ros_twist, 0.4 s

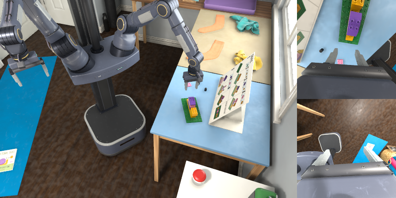R 300 -400 1182, 0 0 -100, 0 -100 0, 110. L 500 386 862, 0 0 -100, -37 -93 0, 56. Base. Camera 1221 -317 1886, -57 32 -75, 51 86 -3

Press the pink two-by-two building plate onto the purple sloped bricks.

right_twist: {linear: {x: 0.000, y: 0.001, z: 0.000}, angular: {x: 0.00, y: 0.00, z: 0.00}}
right_gripper: {position: 0.110}
left_twist: {linear: {x: -0.166, y: 0.115, z: -0.085}, angular: {x: 0.00, y: 0.00, z: 0.17}}
left_gripper: {position: 0.056}
cmd_vel: {linear: {x: 0.000, y: 0.000}, angular: {z: 0.000}}
